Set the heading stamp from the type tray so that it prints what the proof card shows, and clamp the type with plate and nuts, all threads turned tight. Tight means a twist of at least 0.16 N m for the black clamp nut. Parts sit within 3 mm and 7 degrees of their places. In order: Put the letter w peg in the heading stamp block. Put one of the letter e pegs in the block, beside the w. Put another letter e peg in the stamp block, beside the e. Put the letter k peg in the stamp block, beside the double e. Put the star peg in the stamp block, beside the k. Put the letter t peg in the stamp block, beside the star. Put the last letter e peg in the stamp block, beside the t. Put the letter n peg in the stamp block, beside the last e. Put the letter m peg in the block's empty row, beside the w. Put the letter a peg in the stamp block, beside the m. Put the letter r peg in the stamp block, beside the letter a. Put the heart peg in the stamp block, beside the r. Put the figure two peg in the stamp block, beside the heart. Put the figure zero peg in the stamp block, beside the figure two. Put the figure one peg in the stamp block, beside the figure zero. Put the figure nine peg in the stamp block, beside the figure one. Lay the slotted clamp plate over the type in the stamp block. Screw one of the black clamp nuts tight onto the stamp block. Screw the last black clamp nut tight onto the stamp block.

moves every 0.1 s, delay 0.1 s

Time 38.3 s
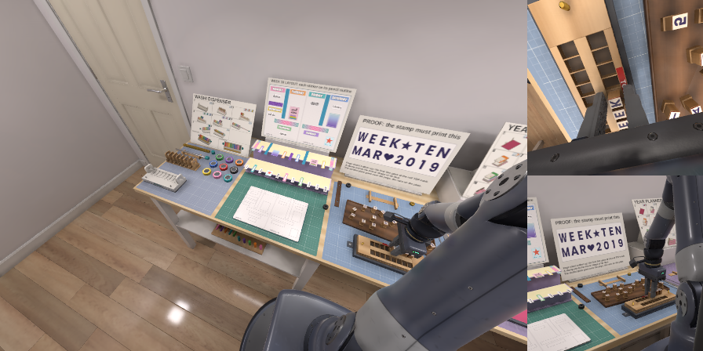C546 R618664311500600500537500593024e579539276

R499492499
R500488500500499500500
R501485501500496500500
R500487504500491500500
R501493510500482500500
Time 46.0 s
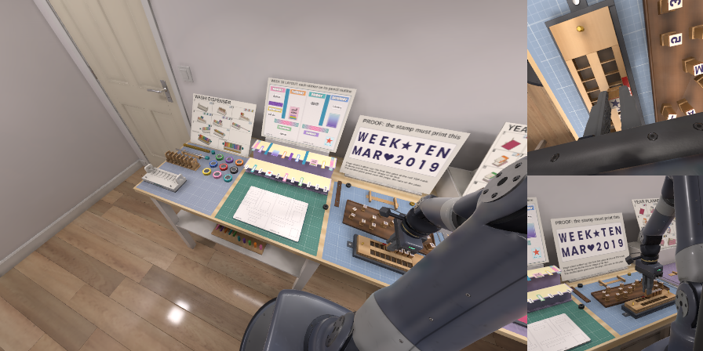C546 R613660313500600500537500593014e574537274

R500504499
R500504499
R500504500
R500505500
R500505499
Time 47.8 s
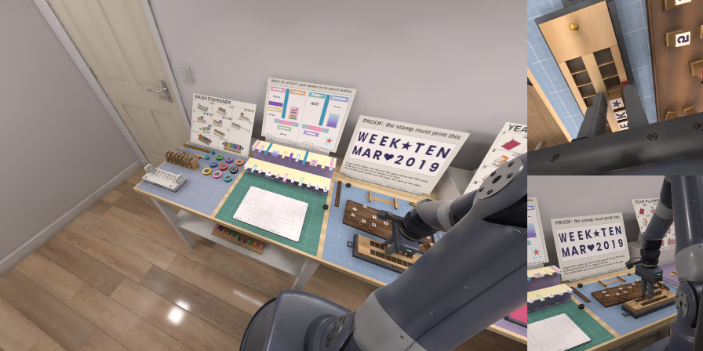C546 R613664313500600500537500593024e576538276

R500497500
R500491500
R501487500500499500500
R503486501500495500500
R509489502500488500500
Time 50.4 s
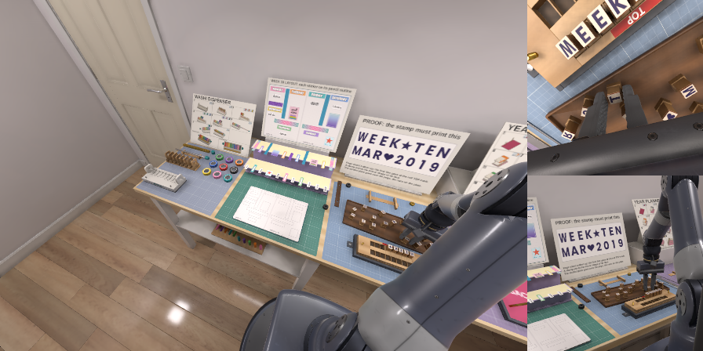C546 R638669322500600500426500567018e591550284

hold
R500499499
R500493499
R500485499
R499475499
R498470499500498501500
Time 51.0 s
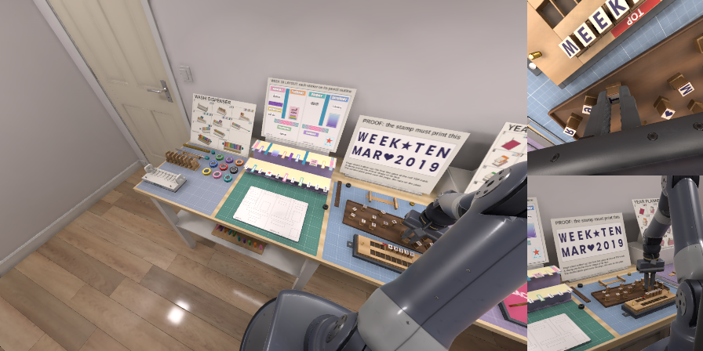C546 R638666322501600500426500567014e590549283

R495475498500491500500
R491485497500483500500
R484493496500472500500
R479498494500462500500
R476500493500455500500
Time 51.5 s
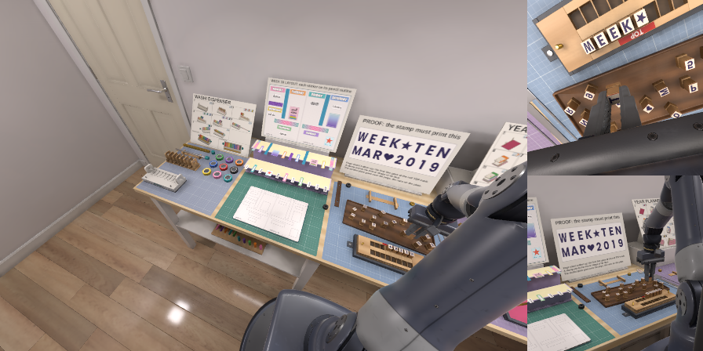C546 R634655321500600500411500546014e584543278

R475500493500451500500
R473499493500450500500
R473500492500450500500
R474500492500450500500
R475499493500451500500
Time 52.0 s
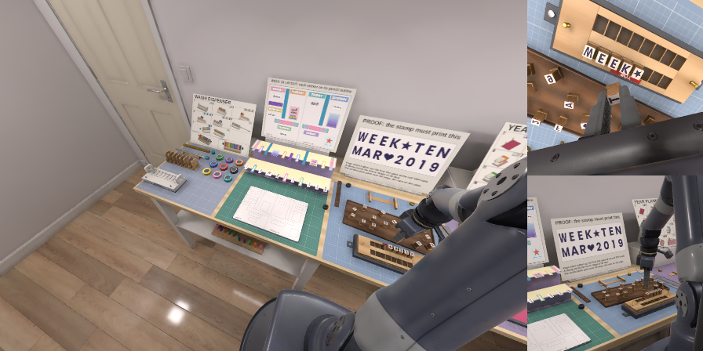C546 R620655318500600500409500458014e576538275

R478499494500458500500
R482501495500466500500
R488503496500478500500
R493506497500487500500
R497508499500494500500
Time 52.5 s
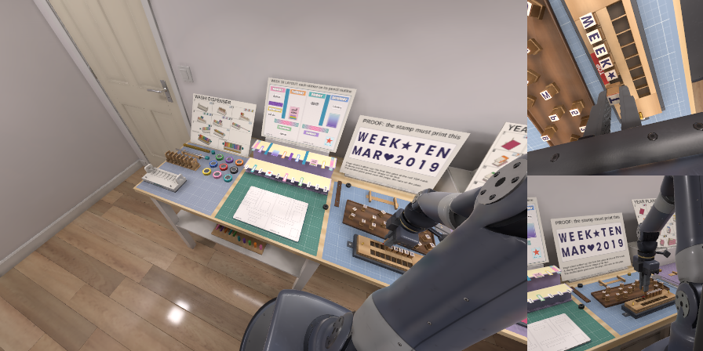C546 R610656315500600500458500409014e571535273

R499509500
R500506500
hold
hold
hold
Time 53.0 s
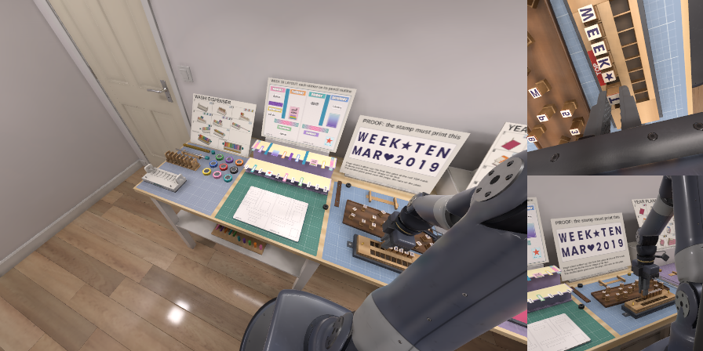C546 R609659315500600500463500407014e572536274

R501500499
R502502499
R503504499
R502505499
R500506499
R500506499500500499500
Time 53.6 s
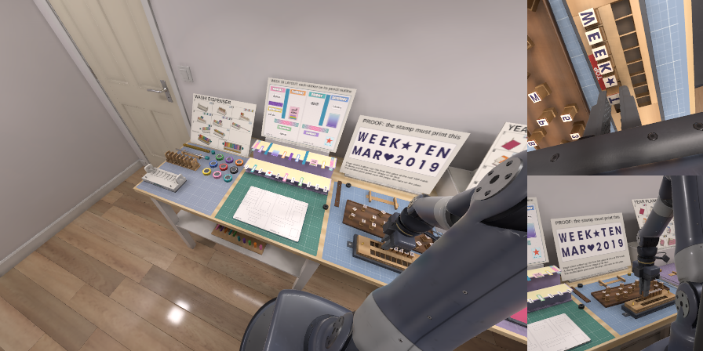C546 R610661315500600500463500407014e573537275

R500505500
R500505500
R500504499
R500503499
hold
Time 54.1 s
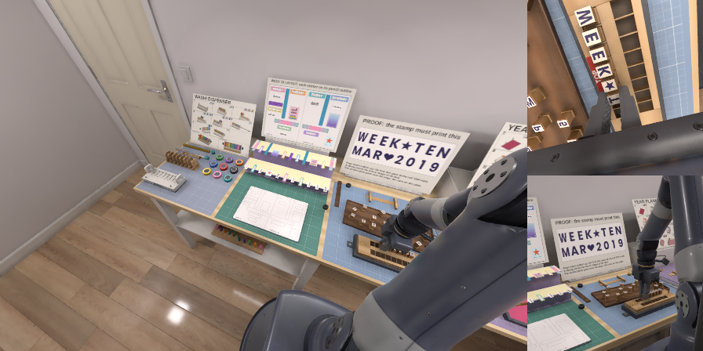C546 R610664314501600500463500407014e574538277

hold
R500500500500500500510
hold
hold
hold
R500496499
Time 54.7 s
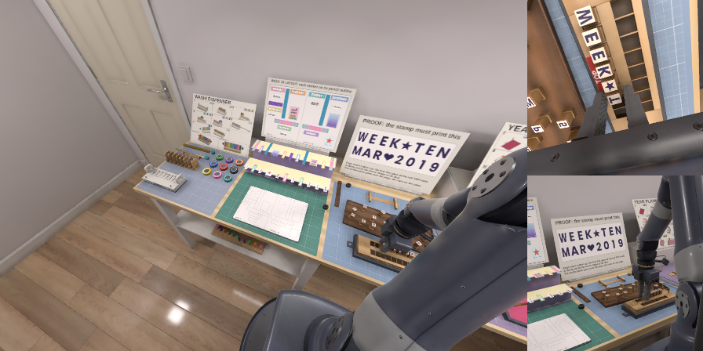C546 R610664315500600500463500407024e575538277

R500491499
R499487500500501500500
R498485502500504500500
R497487507500511500500
R494493513500520501500
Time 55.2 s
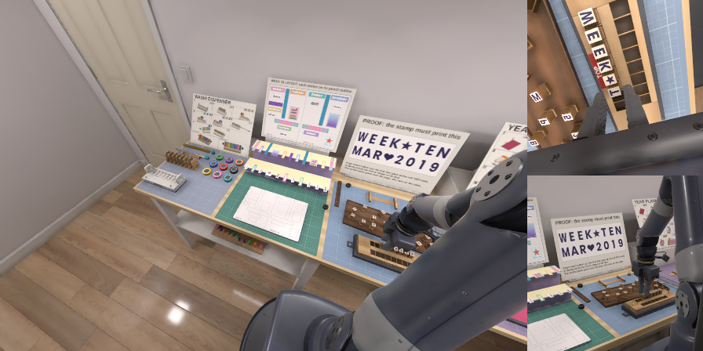C546 R609659315501600500460500408024e572536274

R491498519500531501500
R488500525500540500500
R487500529501546500500
R486500531501549500500
R486500530500549501500
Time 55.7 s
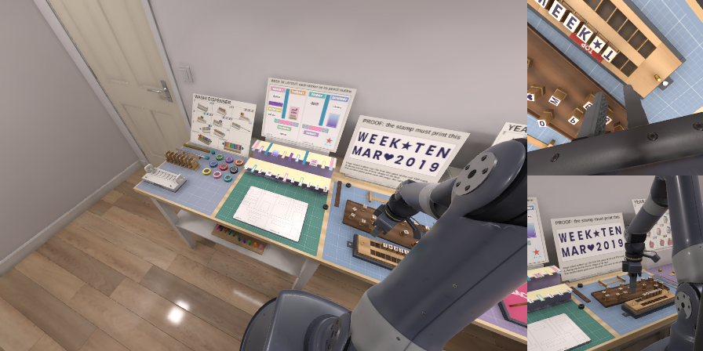C546 R604658327501600500414501450024e570537279

R486500530500549501500
R486499530501549501500
R487499527501545500500
R489502523500538500500
R492507517500528501500
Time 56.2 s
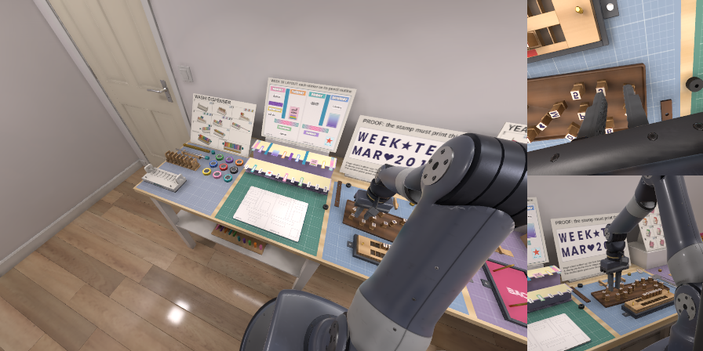C546 R597658343501600500407501537024e568541288

R495509511501519501500
R498510504501509500500
R500508500
hold
hold
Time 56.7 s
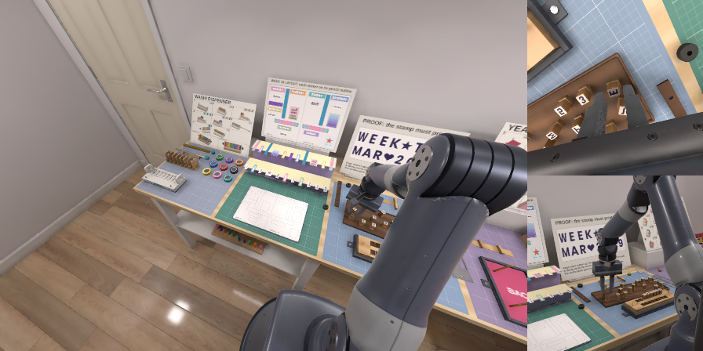C546 R594662349500600500423500563024e568545294

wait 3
R500500498
R501501497500499500500
R501504498
R500509498
R500513499
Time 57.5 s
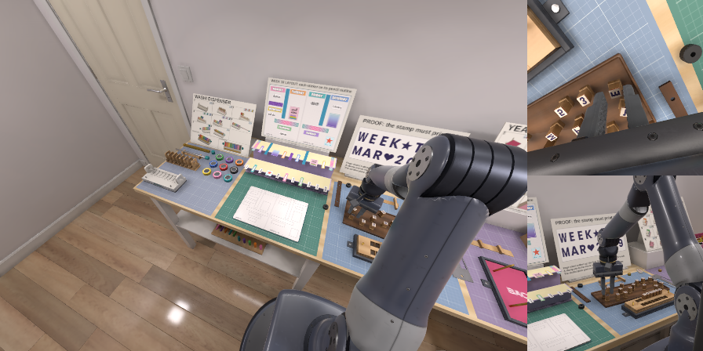C546 R595663348500600500422500562024e568545294

R500514499500500500476
R500509499
hold
hold
R500498499
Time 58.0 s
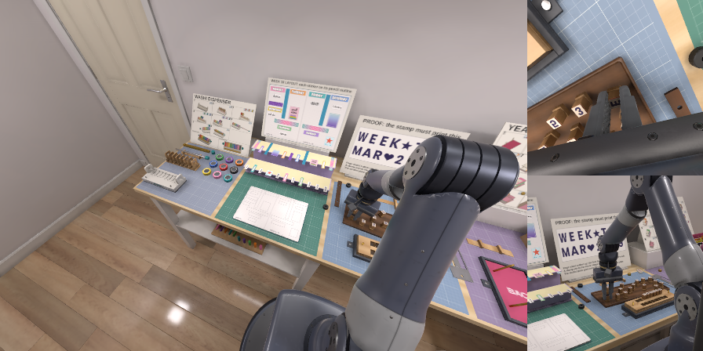C546 R595669348500600500422500562014e570547297

R500492499
R500485499
R500475499
R501468497500503500500
R503474490500511500500
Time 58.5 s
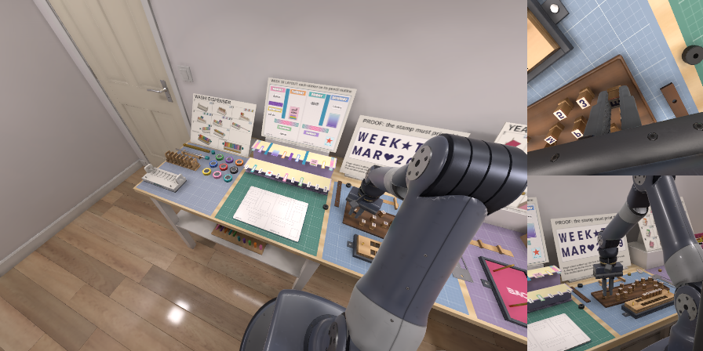C546 R595663348500600500422500562014e568544293

R506486482500520500500
R510495472500531500500
R513498463500541500500
R514499458500548501500
R514500457500550501500
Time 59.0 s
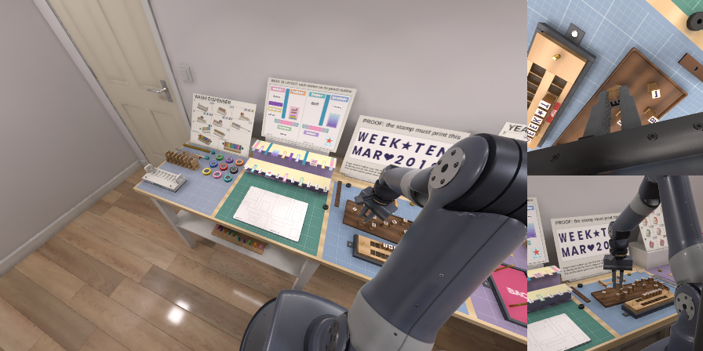C546 R599655336500600500459500591014e567538283

R513500461500545500500
R511500467500537500500
R508503478499525500500
R505506488499514500500
R502508495500506499500
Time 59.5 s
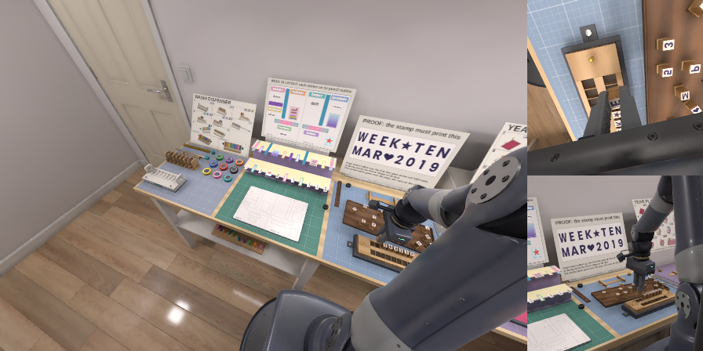C546 R609654322500600500533500594014e572533278

R500509498
hold
R500502500
hold
hold
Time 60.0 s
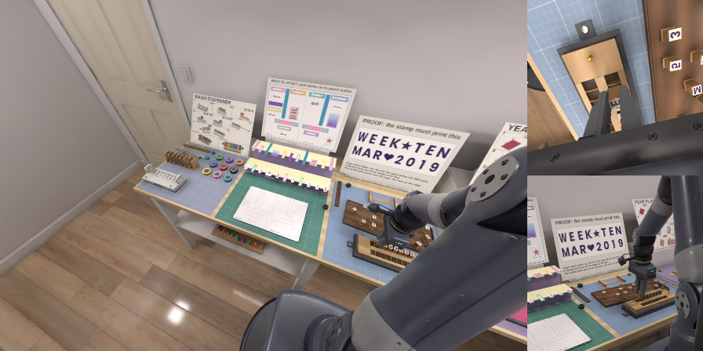C546 R605659316501600500537499593014e570535274

hold
hold
hold
R500500500
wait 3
R500501499
R501503498
R502504498
R501505499
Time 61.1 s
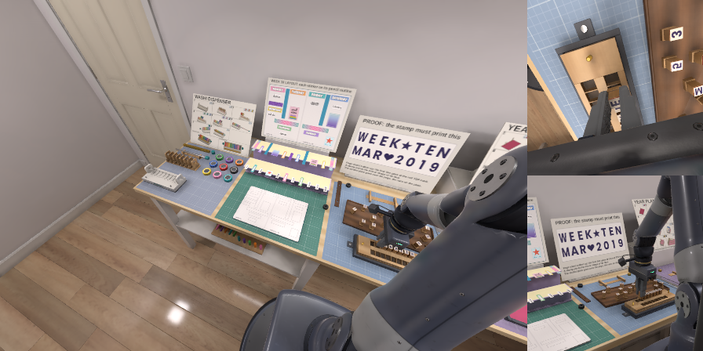C546 R606660316500600500537500593014e570536275

R500505500
R500505500
R500506499
R500506499
R500504500
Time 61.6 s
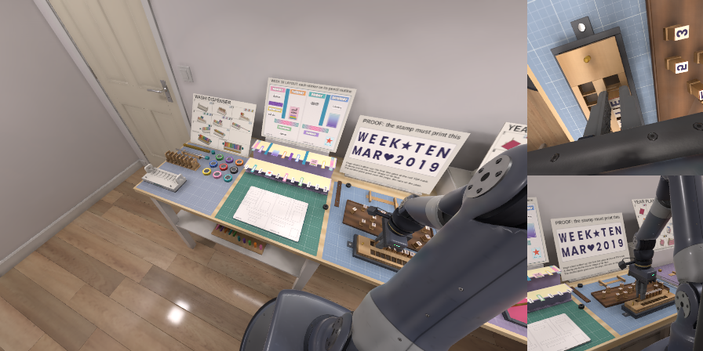C546 R606663316500600500537500593014e572537277

R500502500
hold
hold
R500500499500500500510
R500500499500500500506
hold
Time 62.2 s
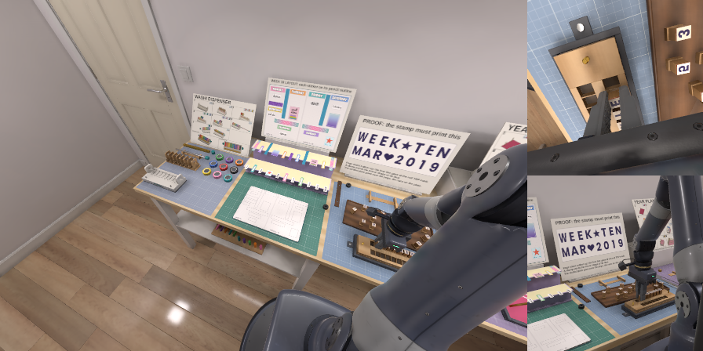C546 R606664316500600500537500593018e573537277

hold
R500498500
R500493500
R501487500
R504484500500499500500
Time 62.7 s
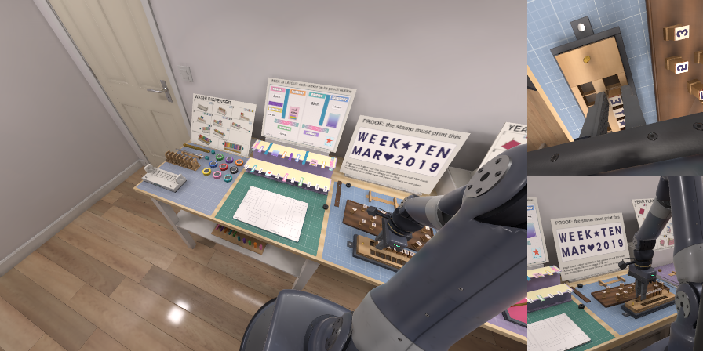C546 R606662316500600500537500593020e572537277

R510487500500498501500
R522492502500495500500
R534497505500492500500
R546500506500489500500
R555500507500487500500
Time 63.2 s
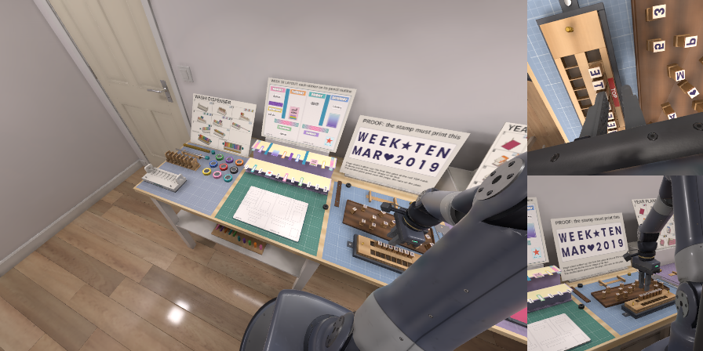C546 R618658318500600500528500596020e575537275

R559500508500486499500
R558500508500486499500
R555499507500487500500
R550500506500489500500
R537505504500491499500
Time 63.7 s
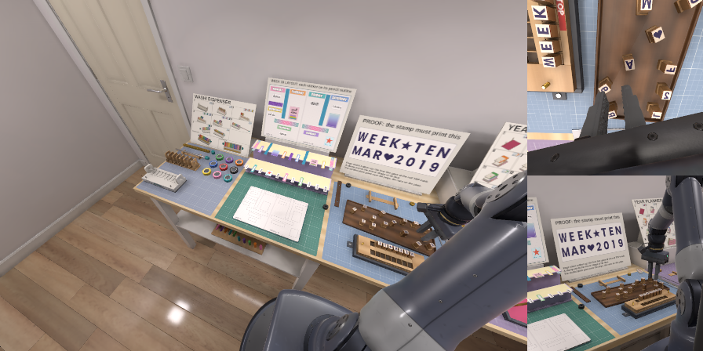C546 R649658322499600500503500600020e592549280

R524509503500494499500
R512510501500497499500
R504509500
R500505500
hold
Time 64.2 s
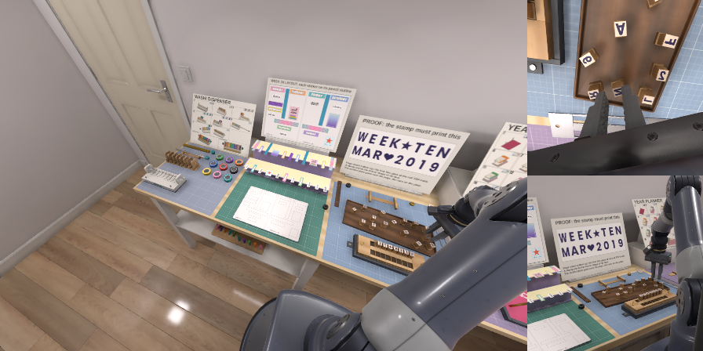C546 R658663323500600500495500600020e600556283

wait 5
R499499499
hold
hold
R499499500
R499499501
R499499502
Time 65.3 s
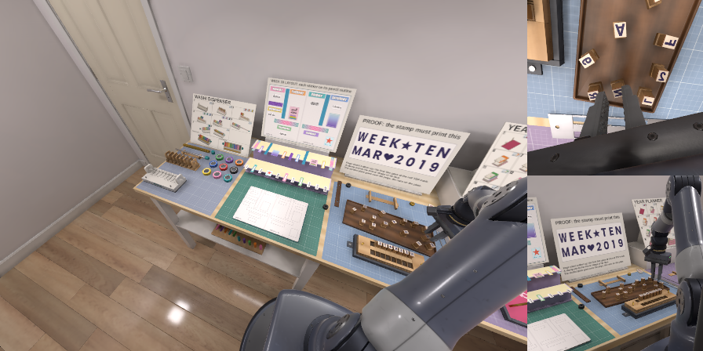C546 R658663323500600500495500600020e600556283

R500500502
R500504501
R499509500
R499513500
R500514500500500500480
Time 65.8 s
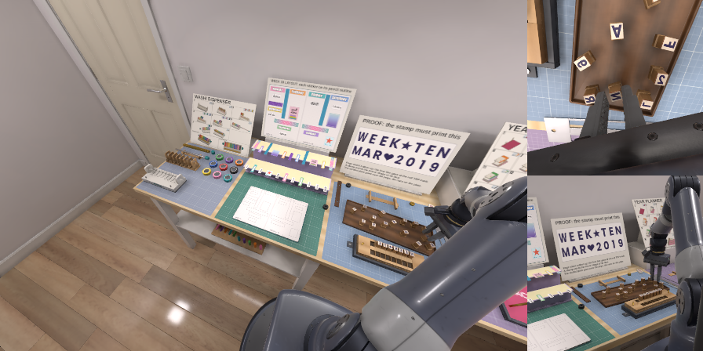C546 R658665324500600500495500600020e601558284

R500509499
hold
hold
hold
hold
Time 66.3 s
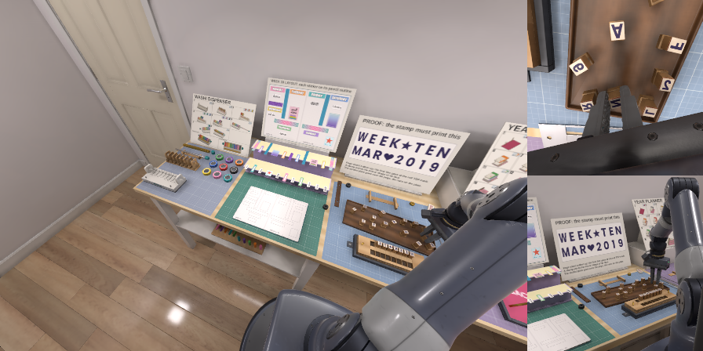C546 R658669324500600500495500600015e602559285

R499498500
R499492500
R499485500
R499475499
R497468499500501500500
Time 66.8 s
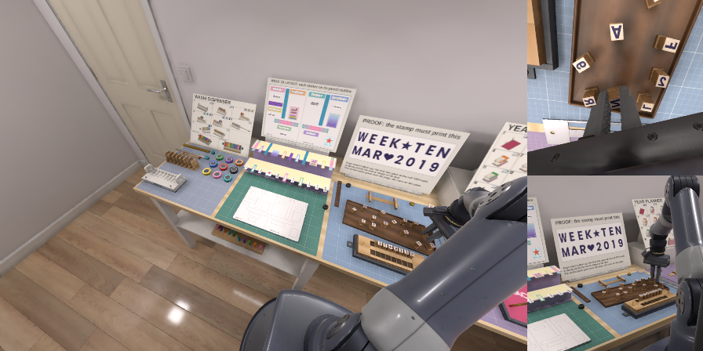C546 R658664324500600500495500600014e601558284

R487474498500503500500
R476485497500505500500
R462494495500508500500
R449498494500511500500
R442499493500512500500
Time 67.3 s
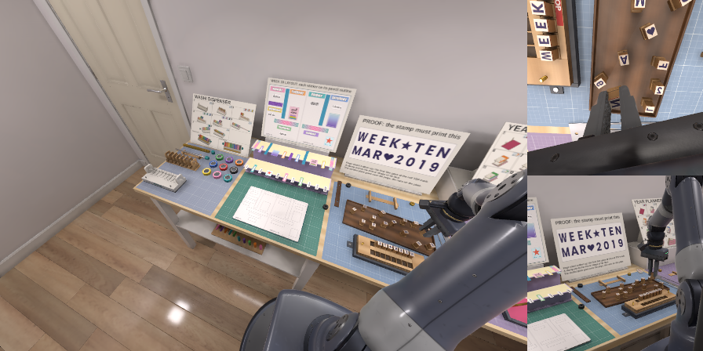C546 R645655323501600500505500600014e591548281

R439500492500513501500
R437500492500513501500
R440500493500513501500
R447499494500512501500
R456500495500510501500
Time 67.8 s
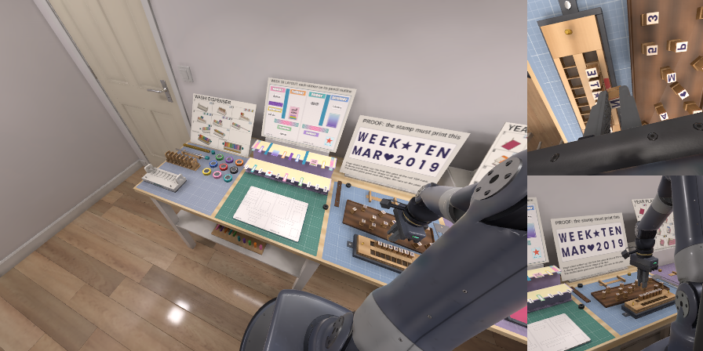C546 R612655319501600500529500596014e574537275

R471503496500506501500
R484506498500503501500
R494508499
R498509499
R500506500
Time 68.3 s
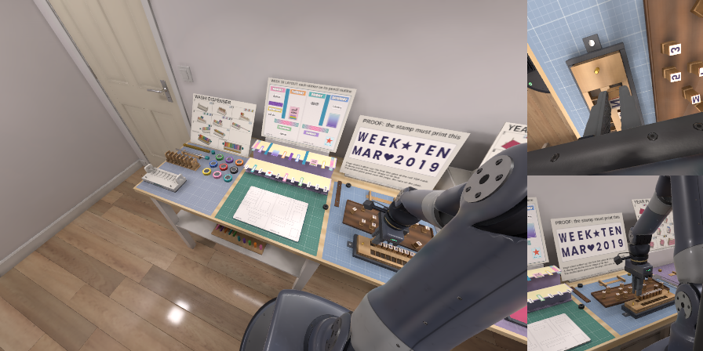C546 R601658318500600500537500593014e567535274

hold
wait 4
R501500499
hold
hold
hold
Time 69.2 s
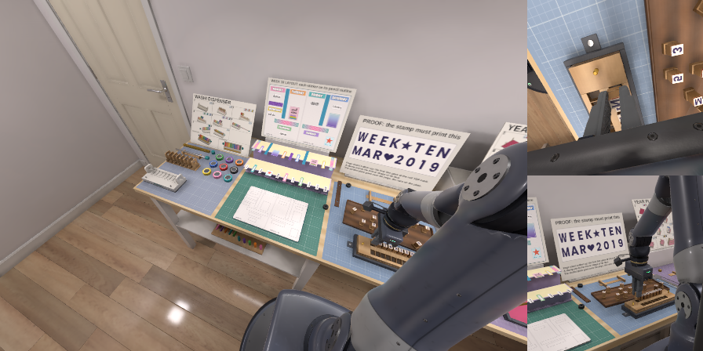C546 R601659318500600500537500593014e568535275

R501501499
R502503499
R503504499
R502504499
R501504499
R500505499500500499500
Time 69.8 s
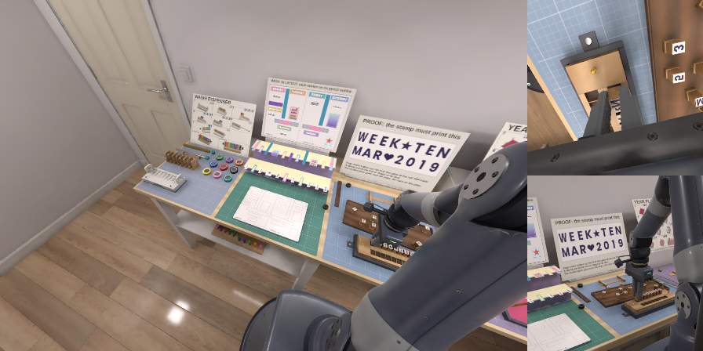C546 R602661318500600500537500593014e569536276

R500506500
R500500500
hold
hold
hold
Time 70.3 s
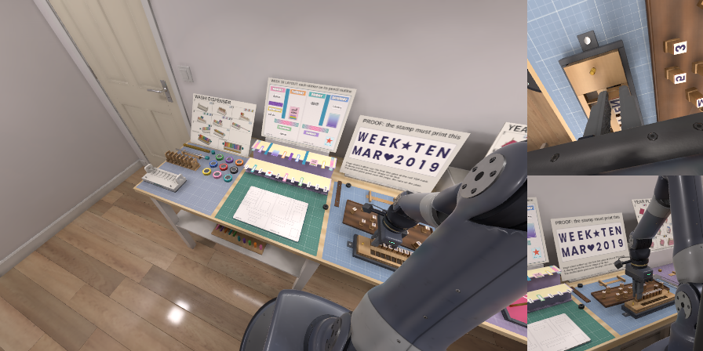C546 R602662318500600500537500593014e570536277

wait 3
R500498499
R500497500
R499498500
hold
R499501500
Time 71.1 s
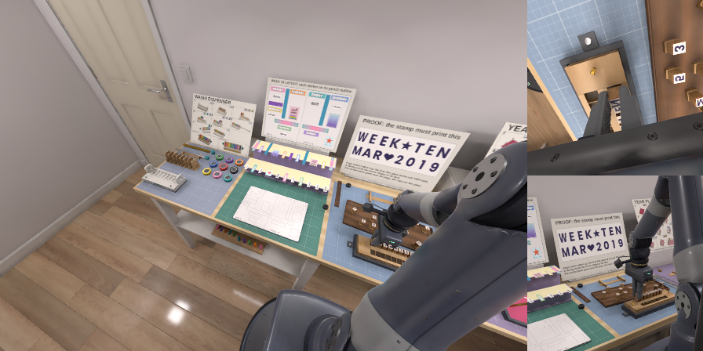C546 R602661318500600500537500593014e569536276

R500503500
R500504499
R500504499
R500505499
R500505500
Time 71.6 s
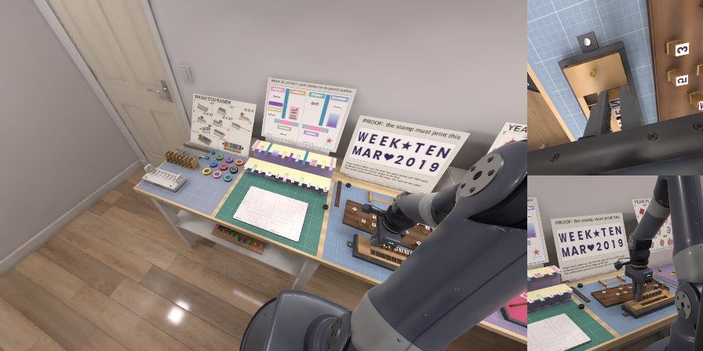C546 R602663318500600500537500593014e570537277

hold
hold
hold
R500500499501500500510
hold
hold
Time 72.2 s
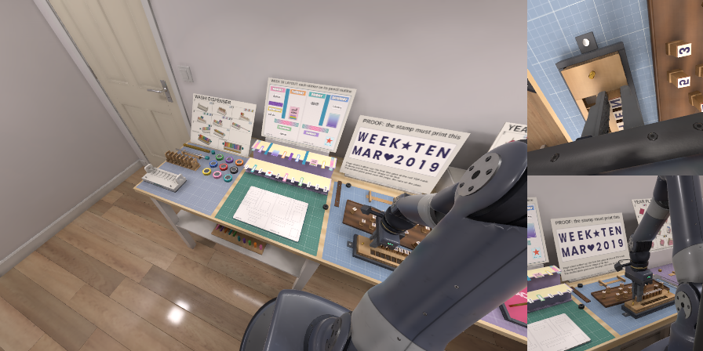C546 R602664318500600500537499593022e571537278

hold
R500497499
R500491499
R500486500500498500500
R502485502500495500500
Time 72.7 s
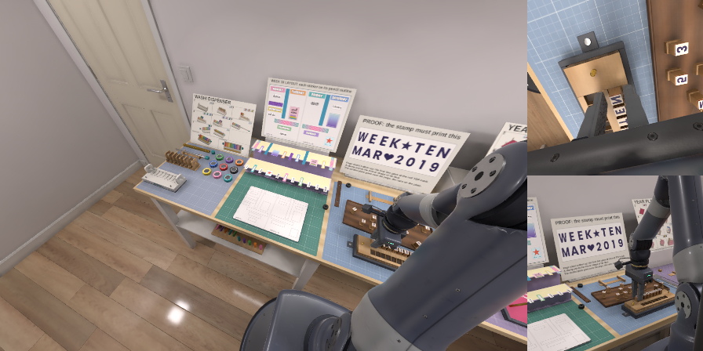C546 R602662318500600500537499593024e570536277

R506488505500488500500
R511494510500478500500
R516499515499468500500
R521500519499458500500
R525500522500451500500
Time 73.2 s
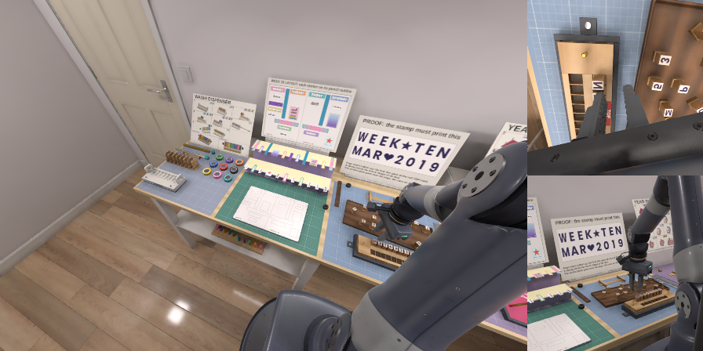C546 R608658323500600500497500600024e571537277

R526499523500449500500
R524499522500451499500
R523500521501452499500
R521502518501457500500
R516505513500468500500
